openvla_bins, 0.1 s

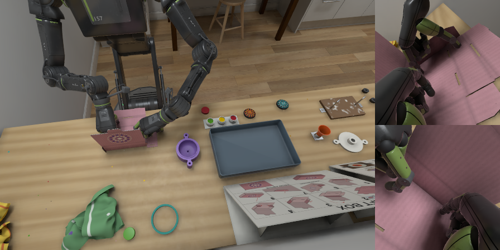R -306 36 835, 1 52 85, 19 84 -51, 69, tips 16 -12 122, 15 101 125, 6 44 74, -10 40 66, -21 39 60. L -172 33 840, -19 54 82, 95 -9 29, 39, tips 14 -9 112, 15 -81 113, 6 -43 74, -10 -40 66, -21 -39 60. Base. Camera 749, 0 -51 -86

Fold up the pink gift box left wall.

128 128 128 128 128 128 145 128 128 128 128 128 128 128 128 128 128 128 128 128 128 128 127 127 126 128 128 128 66 128 127 128 128 128 128 128 128 128 128 128 128 128 128 128 128 128 128
